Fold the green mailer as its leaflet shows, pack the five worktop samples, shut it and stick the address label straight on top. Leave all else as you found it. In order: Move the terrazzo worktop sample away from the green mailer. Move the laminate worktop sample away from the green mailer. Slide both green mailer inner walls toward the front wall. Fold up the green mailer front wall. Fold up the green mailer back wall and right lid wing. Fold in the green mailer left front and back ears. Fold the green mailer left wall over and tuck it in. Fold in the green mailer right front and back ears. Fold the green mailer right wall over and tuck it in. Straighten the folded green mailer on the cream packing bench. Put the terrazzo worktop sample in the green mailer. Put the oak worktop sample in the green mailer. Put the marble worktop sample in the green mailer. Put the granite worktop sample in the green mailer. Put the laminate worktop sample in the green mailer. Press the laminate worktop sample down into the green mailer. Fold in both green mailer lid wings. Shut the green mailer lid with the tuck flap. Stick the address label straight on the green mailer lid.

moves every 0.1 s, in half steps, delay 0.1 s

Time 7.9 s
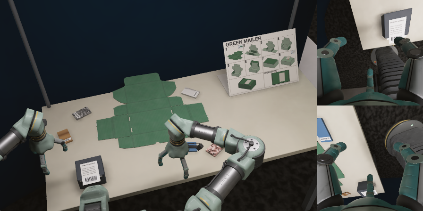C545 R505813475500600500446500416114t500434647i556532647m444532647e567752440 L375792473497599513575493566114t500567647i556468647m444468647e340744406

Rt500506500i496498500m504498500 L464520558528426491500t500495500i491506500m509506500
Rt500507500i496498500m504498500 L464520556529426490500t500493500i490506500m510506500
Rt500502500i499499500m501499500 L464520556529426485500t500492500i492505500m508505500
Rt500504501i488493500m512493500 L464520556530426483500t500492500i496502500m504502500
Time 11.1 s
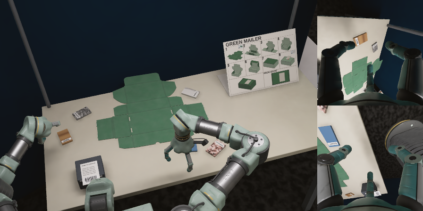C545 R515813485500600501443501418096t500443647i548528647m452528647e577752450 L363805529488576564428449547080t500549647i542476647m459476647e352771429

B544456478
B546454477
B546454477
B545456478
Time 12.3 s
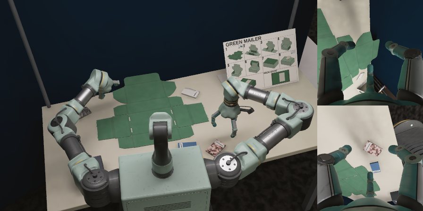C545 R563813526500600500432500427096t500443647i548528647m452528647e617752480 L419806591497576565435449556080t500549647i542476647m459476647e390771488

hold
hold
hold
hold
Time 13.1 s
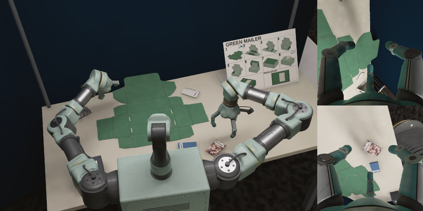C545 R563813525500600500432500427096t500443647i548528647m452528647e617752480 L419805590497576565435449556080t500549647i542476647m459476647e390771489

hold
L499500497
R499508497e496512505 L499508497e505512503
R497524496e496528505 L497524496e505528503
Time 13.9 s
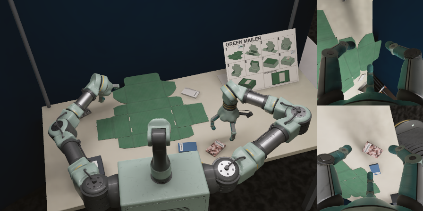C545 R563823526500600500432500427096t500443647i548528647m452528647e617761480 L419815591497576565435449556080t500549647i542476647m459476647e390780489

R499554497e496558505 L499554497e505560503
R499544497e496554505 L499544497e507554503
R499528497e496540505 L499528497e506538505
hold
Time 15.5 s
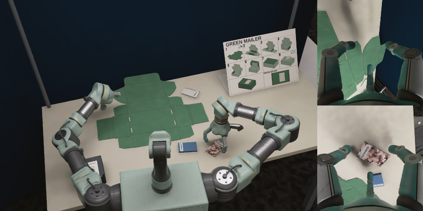C545 R555844527500600500432500427096t500443647i548528647m452528647e612777487 L419824591497576565435449556080t500549647i542476647m459476647e390790489

R496532498
R499528497
R499526497
R499520497m499500500
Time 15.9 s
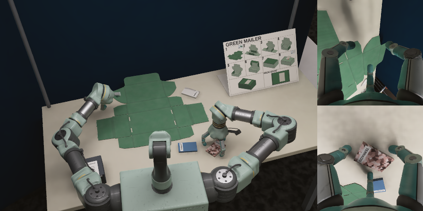C545 R554849527500600500432500427096t500443647i549528646m452528647e611779488 L419824590497576565435449556080t500549647i542476647m459476647e390790489

hold
hold
R502510496m498501501
R502502496
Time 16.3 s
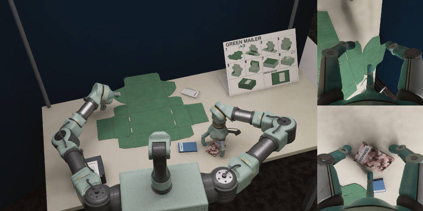C545 R554850527500600500432500427096t500443647i550528646m453528646e611779488 L418824590497576565435449556080t500549647i542476647m459476647e390790489

R502500496m497501501
Rt500500499
Ri499501501
Rm497501500
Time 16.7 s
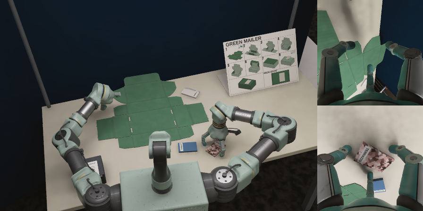C545 R554849527500600500432500427097t500444646i549528647m451528647e611779488 L419824590497576565435449556080t500549647i542476647m459476647e390790489

Ri499501501
Rt500500501
Rt500508501i493496500m507496500
Rt500512501i490494500m510494500
hold
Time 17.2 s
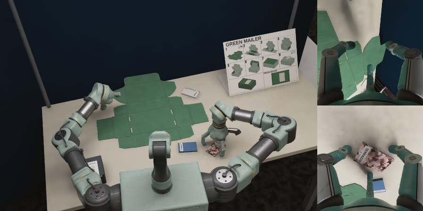C545 R554849527500600500432500427089t500450647i546526647m453527647e611779488 L419824590497576565435449556080t500549647i542476647m459476647e390790489

Rt500510500i490494500m511494500
Rt500511500i489494500m511494500
Ri489494500m511494500
Rt500502499i498499500m502499500
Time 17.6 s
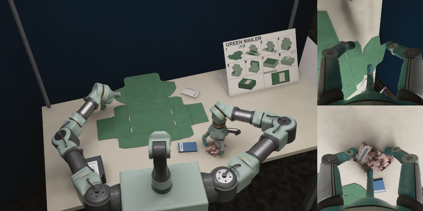C545 R554849527500600500432500427065t500461647i536521647m465520647e611779488 L419824590497576565435449556080t500549647i542476647m459476647e390790489

Rt500504498i495497499m504498499
Rt500507498i491495498m508496498
Rt500509498i489494498m509495498
Rt500509498i488493497m511494497
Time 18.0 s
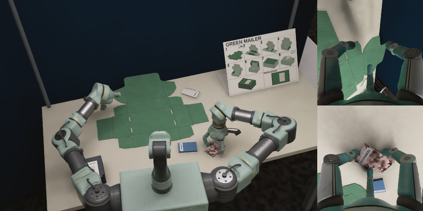C545 R554849527500600500432500427059t500464646i534520646m467519646e611779488 L419824590497576565435449556080t500549647i542476647m459476647e390790489

Ri488493497m511494497
Ri488494498
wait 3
R500488500
R500476500
R501456498m512496497
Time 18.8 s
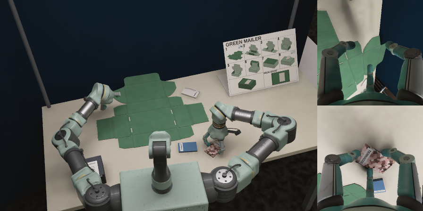C545 R554849527500600500432500427058t500465646i534519646m467518646e611779488 L419825591497576565435449556080t500549647i542476647m459476647e390790489

R510442498500502500500
R543442503500508500500
R582452510500516500500i487495497m511495498
R617468515500524500500
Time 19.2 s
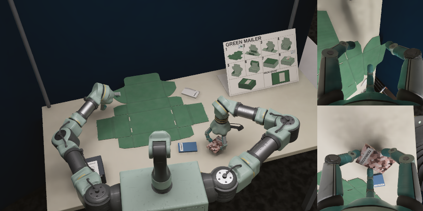C545 R560840528500600500429500429058t500465646i534519647m468519646e615775484 L418824590497576565435449556080t500549647i542476647m459476647e390790489

R634482517500528500500
R642490519500530500500e543498438
R644494518500530500500e535500446
R644494519501530498500m512496497e526496455
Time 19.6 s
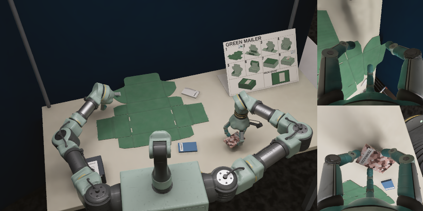C545 R584838532499600500418499443058t500465646i534520647m467518646e623774472 L419824591497576565435449556080t500549647i542476647m459476647e390789489

R643496517501530498500
R638498517501528498500
R630506515501526498500
R594530511501520498500
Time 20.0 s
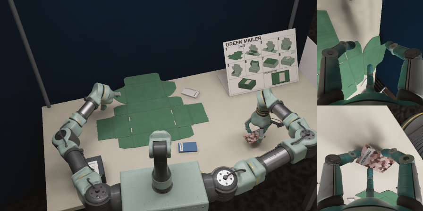C545 R610839535499600500409499459058t500466646i534520647m468519646e626775466 L419824590497576565435449556080t500549647i542476647m459476647e390790489

R557554507
R521558501
R505548498
R499526497
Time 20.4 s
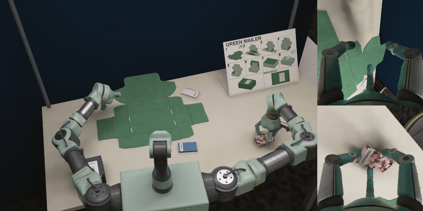C545 R615849536500600500408500462058t500466646i534520647m468519646e626778466 L419824591497576565435449556080t500549647i542476647m459476647e390790489

Rt500506499i487495496m513496497
hold
hold
Rt500504499i490496498m510497498
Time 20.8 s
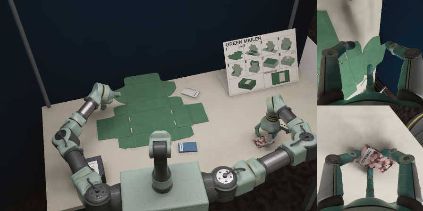C545 R615849536500600500408500462058t500465646i534520646m467519646e626778466 L419824590497576565435449556080t500549647i542476647m459476647e390790489

Rt500501500i497499500m503499500
Rt500499500i501500500m499500500
Rt500498500i502501500m498501500
Rt500497500i503502500m497502500
Rt500496500i503502500m497503500
Rt500487500i511507500m489507500
Rt500482500i518511499m482511499
Ri519511499m481511499
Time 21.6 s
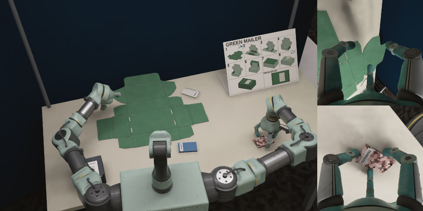C545 R615849536500600500408500462076t500456646i541524646m460523647e626778466 L419824590497576565435449556080t500549647i542476647m459476647e390790489

Ri514508499m488507499
Rt500497500i500500501m499500500
Ri494497501m504497501
Ri493496501m505497501
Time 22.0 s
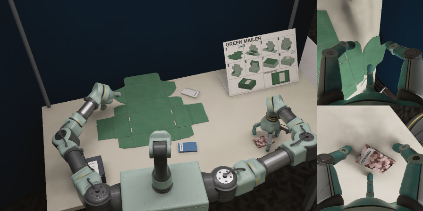C545 R615849536500600500408500462104t500444646i555532646m447531646e626778466 L419824591497576565435449556080t500549647i542476647m459476647e390790489

R499494497i495497500
R499490497i497498500
R499470497
R495448497500502500500
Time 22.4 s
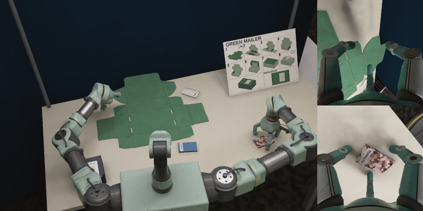C545 R615849536500600500408500462097t500444646i549529647m451528647e626778466 L419824591497576565435449556080t500549647i542476647m459476647e390790489

R474424494500504500500
R445416490500506500500
R406434484500510500500
R373462478500514500500
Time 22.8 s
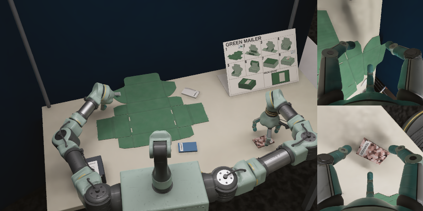C545 R610837535500600501407500464097t500444646i548528647m451528647e626775466 L419824590497576565435449556080t500549647i542476647m459476647e390790489

R355484474498516499500
R349490473500516500500e473490547
R347492472499516502500
R347492472499516502500
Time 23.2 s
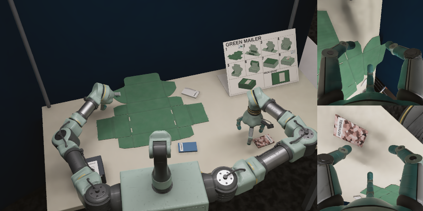C545 R583834531501600501403501474097t500444646i548528647m451528647e623773472 L419824591497576565435449556080t500549647i542476647m459476647e390790489

R348494470499516502500
R348494470499516502500
R347494472499516502500
R349492473499516502500
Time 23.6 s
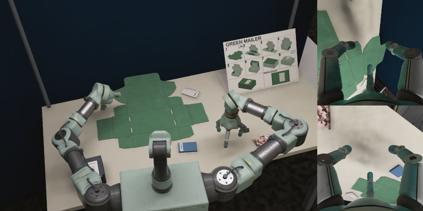C545 R560833527500600500402500482097t500444646i548528647m451528647e614773485 L419824591497576565435449556080t500549647i542476647m459476647e390790489

R352492472500516500500e409502590
R360494473500516500500e405500583
R381494477500514500500
R407496480499510502500
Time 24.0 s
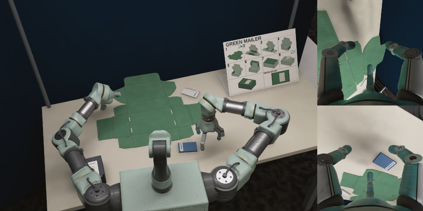C545 R535833523501600500400501492097t500444646i548528647m451528647e599773499 L419824591497576565435449556080t500549647i542476647m459476647e390790489

R444494487 L499496497
hold
hold
hold
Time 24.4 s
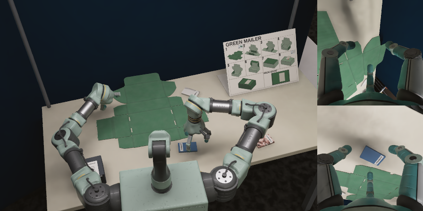C545 R526832521500600500400500495097t500444646i548528647m451528647e593774503 L418824591497576565435449556080t500549647i542476647m459476647e390790489

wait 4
R501498498
hold
hold
R493516510
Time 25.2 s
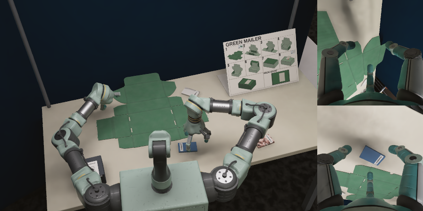C545 R526832521500600500400500495097t500444646i548528647m451528647e594774503 L418824591497576565435449556080t500549647i542476647m459476647e390790489

R487534523
R481552531500502500500
R480556533
R484556524
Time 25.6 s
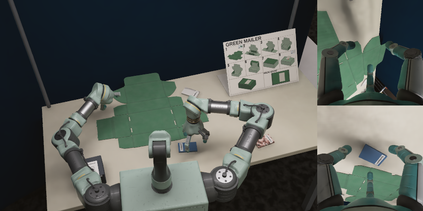C545 R524839525500600499400500495097t500444646i548528647m451528647e590778505 L418824591497576565435449556080t500549647i542476647m459476647e390790489

R489550515
R495544506
R500536500
R501524498
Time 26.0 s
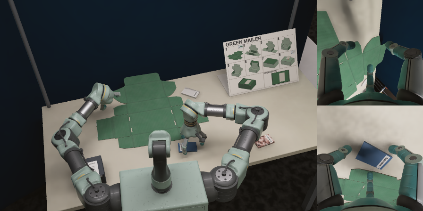C545 R522847528500600499400500496097t500444646i548528647m451528647e588783506 L418824591497576565435449556080t500549647i542476647m459476647e390790489

hold
hold
Ri501500500
hold
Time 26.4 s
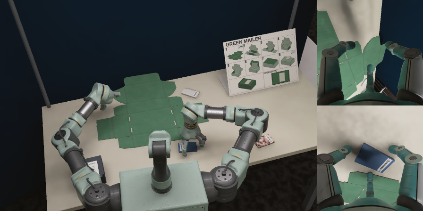C545 R522849528499600500400499496097t500444646i549528646m451528647e589784506 L418824591497576565435449556080t500549647i542476647m459476647e390790489

hold
Rt500507500i492496500m507496500
Rt500512500i489494500m510494500
hold
Rt500511500i489494500m511494500
Rt500511500i490494500m511494500
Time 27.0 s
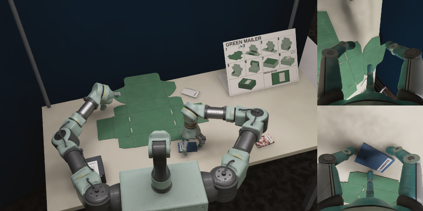C545 R522849528499600500400499496078t500454647i541524646m458524646e589784506 L418824590497576565435449556080t500549647i542476647m459476647e390790489

Rt500510500i491494500m510494500
Rt500505500i496497500m504498500
Rt500501500i499500500
Rt500503499i496498499m504498499
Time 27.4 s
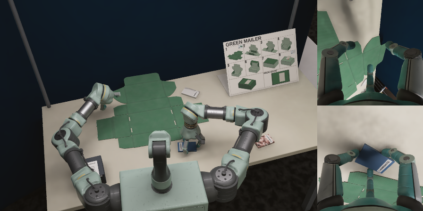C545 R522849528500600500400500496060t500464646i533519646m466519646e588784506 L418824591497576565435449556080t500549647i542476647m459476647e390790489

Rt500507498i491495498m509495498
Rt500510498i488493497m512493497
Rt500509498
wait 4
R501490498
R501478498
R501456498
R509440500
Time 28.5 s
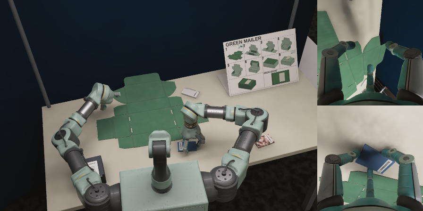C545 R522846528500600500400500496059t500464646i533519646m467519646e589783506 L418825591497576565435449556080t500549647i542476647m459476647e390790489

R541442515502496501500
R580454531500492500500
R615472546500490500500
R630484553500488500500
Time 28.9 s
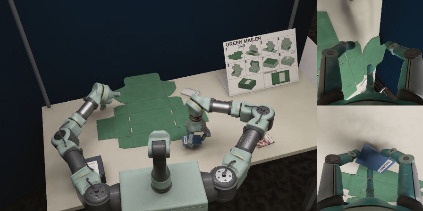C545 R533839533500600500400500492059t500464646i533519646m467519646e596777501 L418824590497576565435449556080t500549647i542476647m459476647e390790489

R635492555500488500500
R635494555501488498500
R636494554501488498500
R638494554501488498500
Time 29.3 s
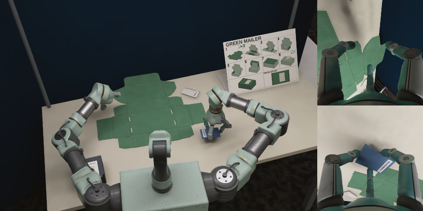C545 R559838544500600500401500484059t500464646i533519646m467519646e607775493 L419824591497576565435449556080t500549647i542476647m459476647e390790489

R638494554501488498500i488495497m511495498
R638496554501488498500
R635494555503488499500
R634494554503488499500
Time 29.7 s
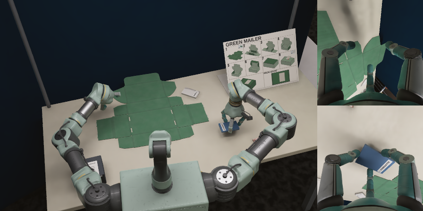C545 R583838553500600500403500477059t500465646i533519646m466519646e611774488 L419824591497576565435449556080t500549647i542476647m459476647e390790489

R632498554503488499500
R623508549501488498500
R591532537501490498500
R554554521t500507498i489494497m512495497
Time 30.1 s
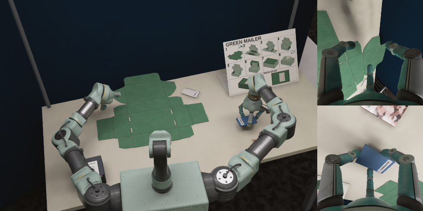C545 R602840561499600500404499472059t500465646i533519646m466519646e609775490 L419824591497576565435449556080t500549647i542476647m459476647e390790489

R521558508
R506548501
R499528497
hold
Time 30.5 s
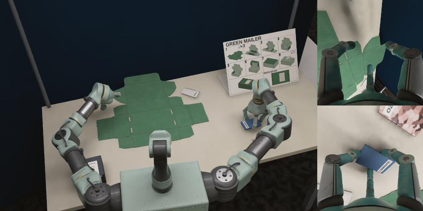C545 R605849562500600500404500471059t500465646i533519646m467520646e608780492 L419824591497576565435449556080t500549647i542476647m459476647e390790489

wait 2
Rt500505499i491496498m509497498
Rt500502500i497499500m503499500
Rt500499500i501500500m499500500
Rt500498500i502501500m498501500
Rt500497500i503502500m497502500
Rt500496500i504502500m496502500
